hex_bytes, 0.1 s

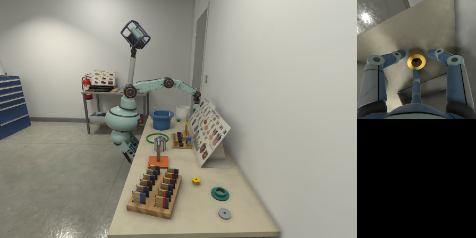R 247 590 1849, 14 99 3, 65 -7 -76, 52, tips 0 -34 147, 30 17 146, -30 17 146. Base. Camera 612, 2 33 95, 100 -5 0

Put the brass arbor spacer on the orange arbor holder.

800800800800800800B22800800800800800800800800800800800800
